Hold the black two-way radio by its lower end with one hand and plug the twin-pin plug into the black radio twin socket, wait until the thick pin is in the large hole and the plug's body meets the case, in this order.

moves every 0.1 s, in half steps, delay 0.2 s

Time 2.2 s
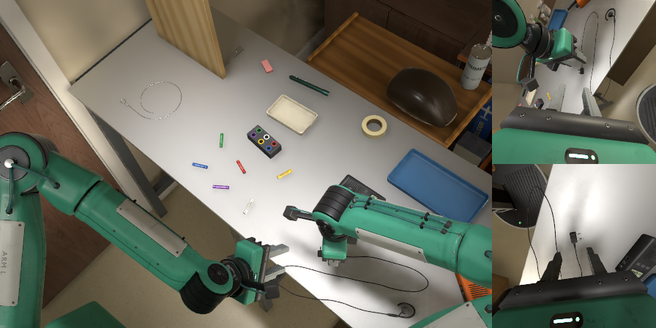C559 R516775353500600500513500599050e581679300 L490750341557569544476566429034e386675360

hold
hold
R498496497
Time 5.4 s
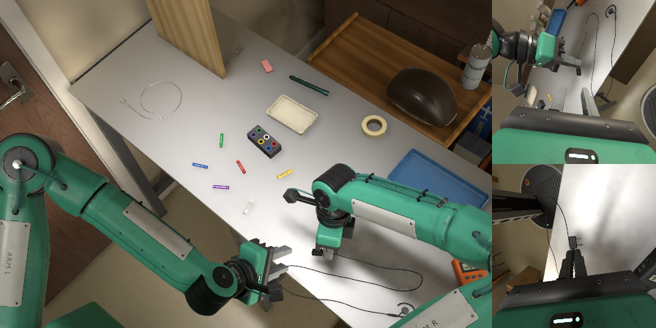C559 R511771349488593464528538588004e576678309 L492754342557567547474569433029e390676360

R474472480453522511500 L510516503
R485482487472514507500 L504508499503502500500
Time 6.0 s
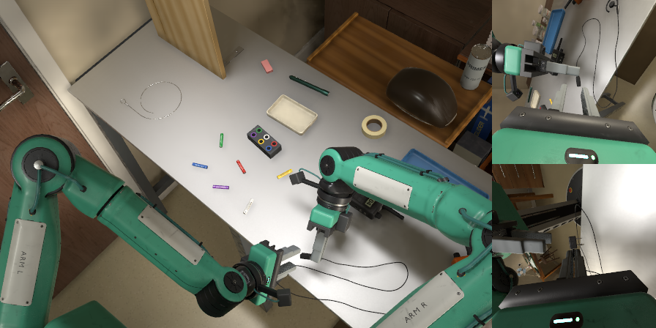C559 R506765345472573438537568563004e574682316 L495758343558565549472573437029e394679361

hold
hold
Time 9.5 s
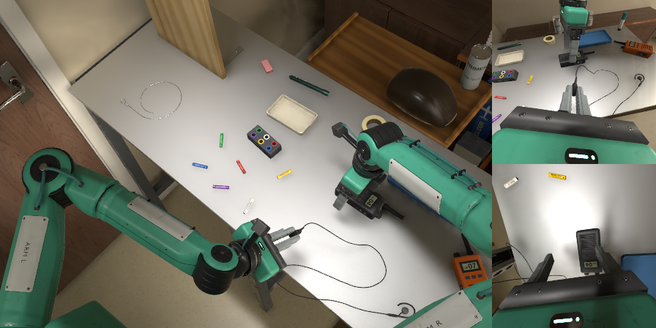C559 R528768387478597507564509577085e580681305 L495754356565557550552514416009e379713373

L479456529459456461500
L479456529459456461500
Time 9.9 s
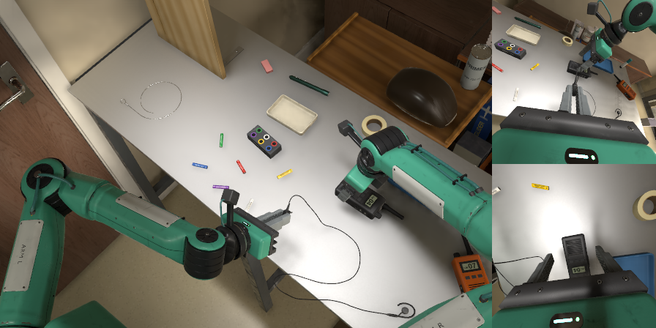C559 R531769391480597517567500575085e580681304 L491745363564554554575471441009e373724374

L483468521469466471500
L489478511480478480500
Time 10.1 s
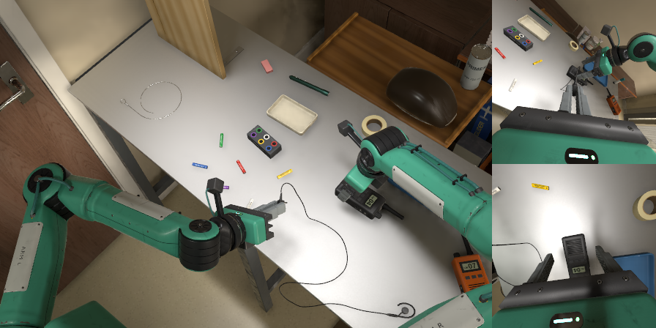C559 R531769391481597517567500575085e580681304 L489740366563554556578451460009e372729374

L494486505491488489500
hold
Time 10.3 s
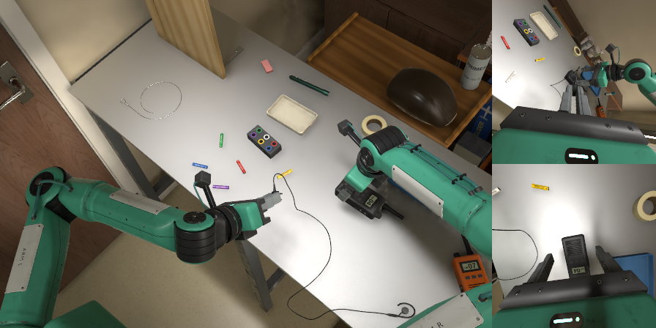C559 R531769392481597517567500575085e580681304 L487737369561554558575438478009e372732373

hold
hold
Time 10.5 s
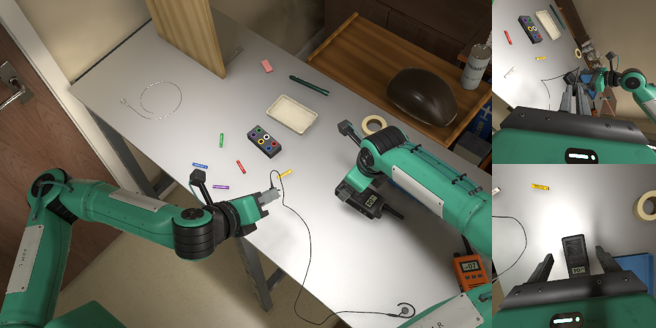C559 R531769392481597517566500575085e580681304 L487735370561553559573434484009e372733373

L498498497500500500500
hold
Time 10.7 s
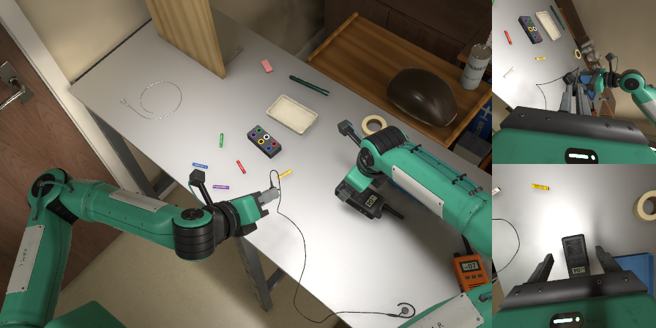C559 R531769391481597517566500575085e580681304 L487735370561553559573434485009e373733373

hold
hold
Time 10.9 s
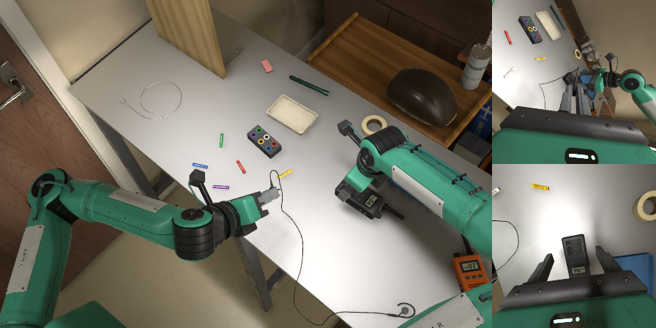C559 R531769392481597517566500575085e580681304 L487735370561553559573434485009e373733373

L497498500
hold
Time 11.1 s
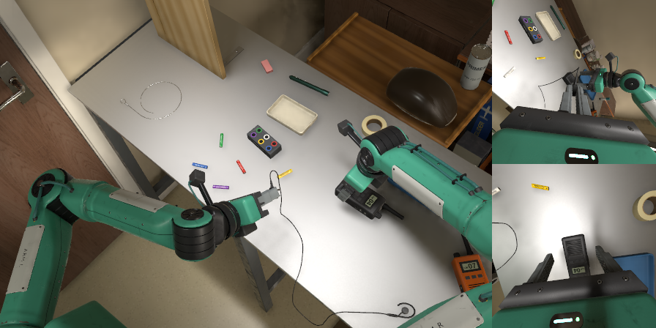C559 R531769392481597517566500575085e580681304 L487735370561553559573434485009e373733373

hold
hold
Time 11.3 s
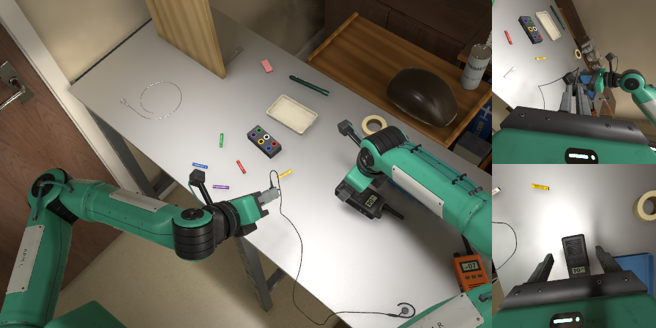C559 R531769391481597517566500575085e580681304 L487735370561553559573434485009e373733373

hold
R497506500500500500487
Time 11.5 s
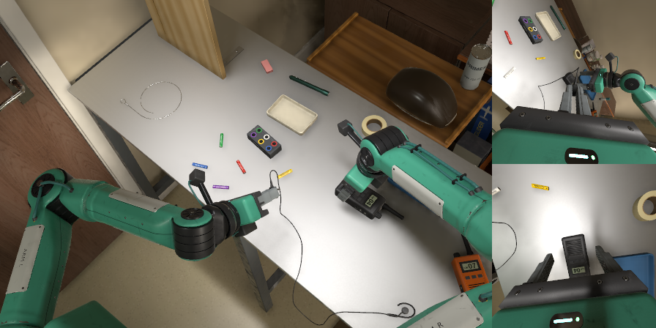C559 R531769392481597517566500575085e580681304 L487735370561553559573434485009e372733373

R494518502
R489536506
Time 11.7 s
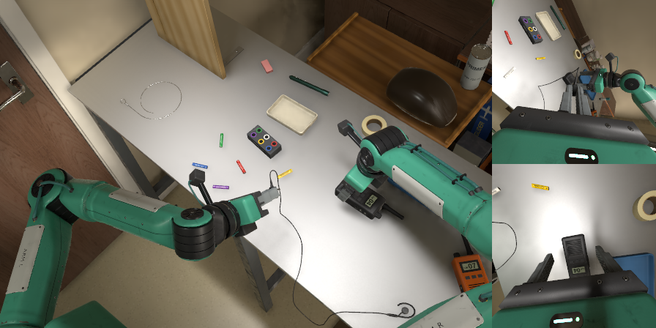C559 R531769392481597517566500575085e580681304 L487735370561553559573434485009e372733373

R488548507
R489550509502498499500
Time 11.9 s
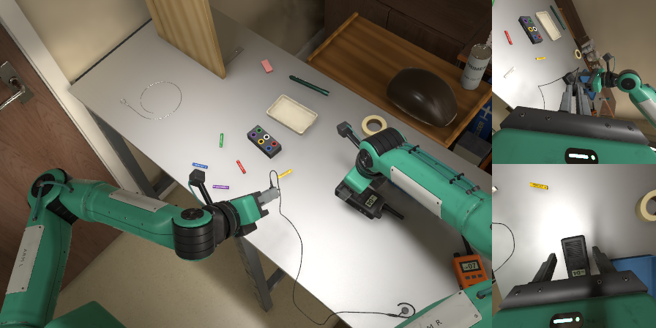C559 R530772392480597517566500575072e580682306 L487735370561553559573434485009e372733373

R491540507
R492522503
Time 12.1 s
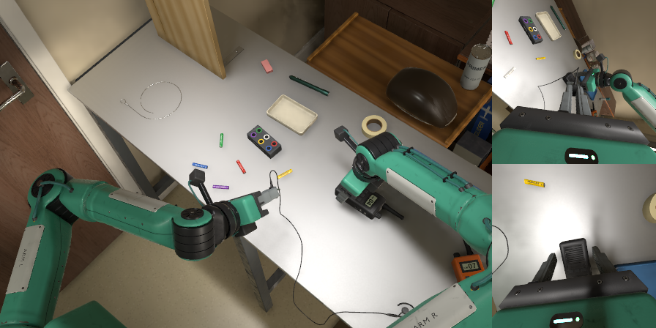C559 R529778393480597517566500575072e579683309 L487735370561553559573434485009e372733373

hold
hold
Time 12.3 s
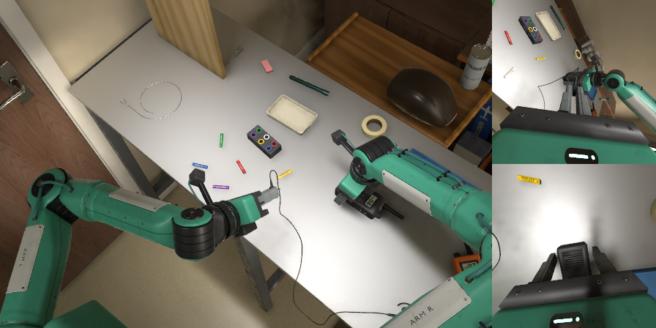C559 R528783394481597517566500575072e578684312 L487735370561553559573434485009e372733373

R499496498500500500471
hold
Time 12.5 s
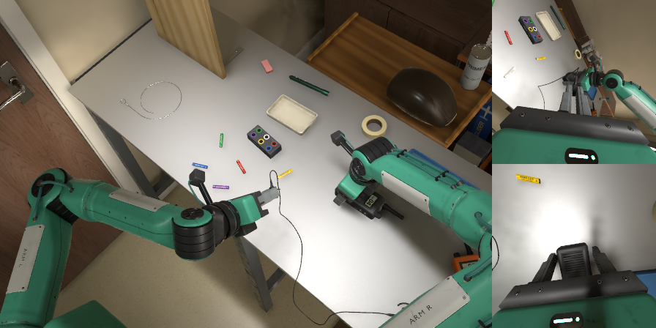C559 R528783394481597517566500575072e577685313 L487735370561553559573434485009e372733373

hold
R498498497
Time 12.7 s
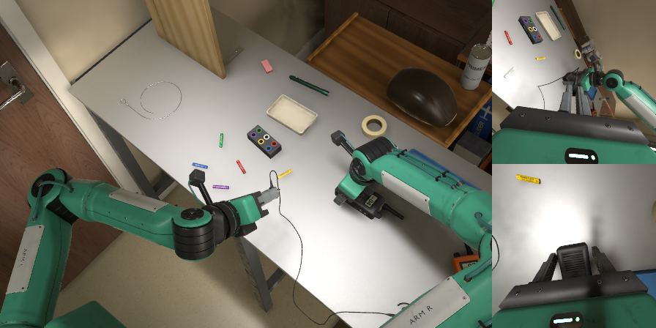C559 R528783394481597517566500575059e577685313 L487735370561553559573434485009e372733373

hold
hold
R499482498
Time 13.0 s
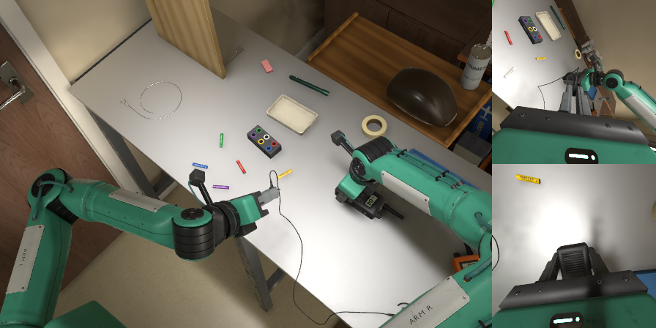C559 R528783394481597517566500575055e577685313 L487735370561553559573434485009e372733373

R498466497501502502500 L499498496
R494450495499506508500 L504498495
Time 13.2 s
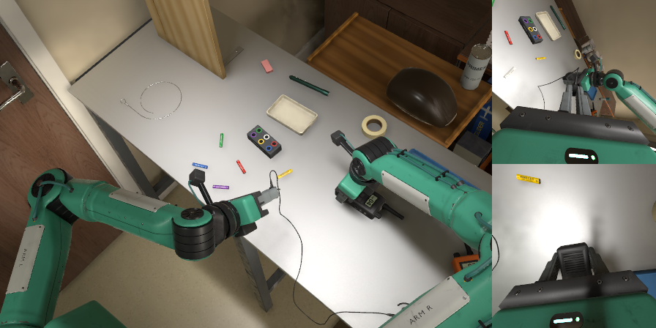C559 R528783394481597517566500575055e577685313 L487735370561553559573434485009e372733373

R491440492499510518500 L512502493
R485442487497520535500 L536508487
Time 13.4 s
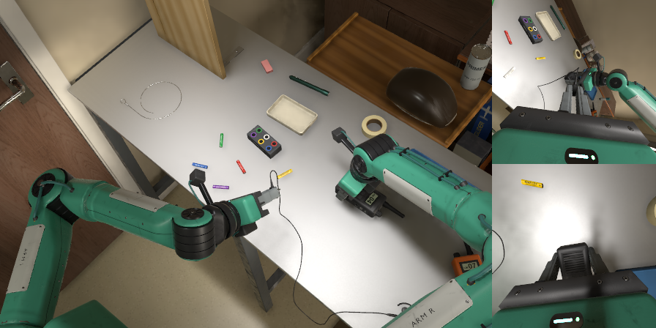C559 R528779394479596518567501574055e578684311 L487735370561553559573434485009e373733373

R478448482497530551500 L559512482e565508495
R478450479496536559500 L577516478e579512491
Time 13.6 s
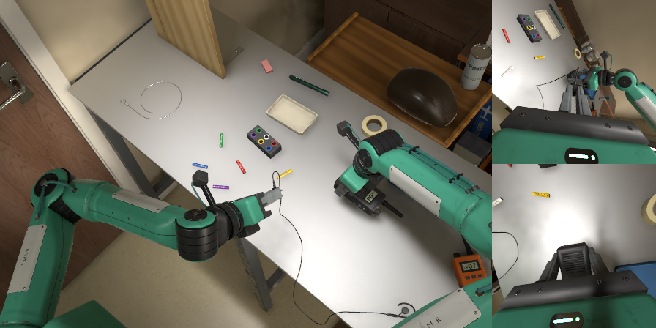C559 R527772393472594518570507571055e580684307 L489736369561553559573434485009e374733373

R477446477495538562500 L584520478
R476444478497536561500 L572522482
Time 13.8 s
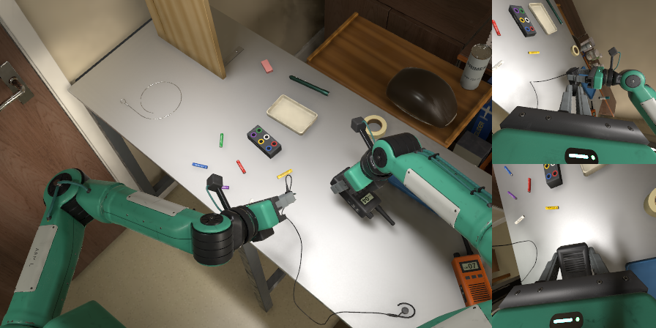C559 R524767391455587522575524561055e586689300 L497738367560554559573434485009e381734373

R476446483497534558500 L555524490
R482458486497526545500 L536524500
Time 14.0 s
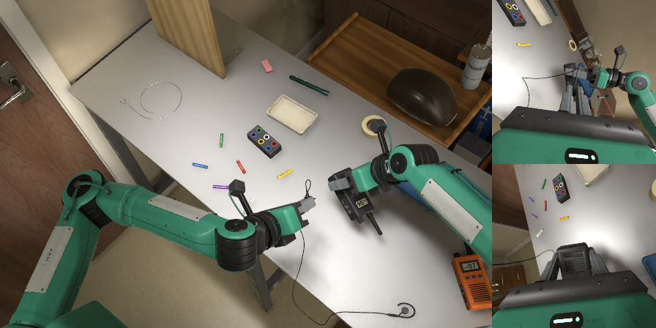C559 R522761389439574528575543550055e591697292 L507740365560554559574434485009e391734372

R490472490498516527500 L518522504
R494486495500508513500 L505512504
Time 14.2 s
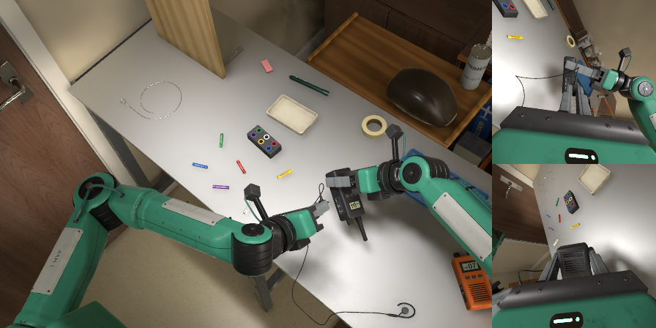C559 R520755387429561535570559540055e594704285 L512743365560554559573434485009e396735370

R496492498
hold
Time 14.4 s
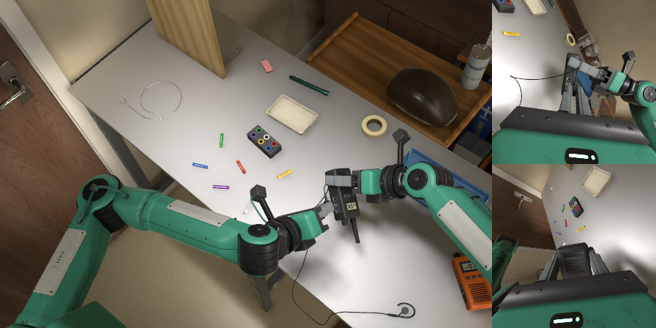C559 R520753387426555538567564537055e596708281 L514746365561553559573434485009e398736370

hold
hold
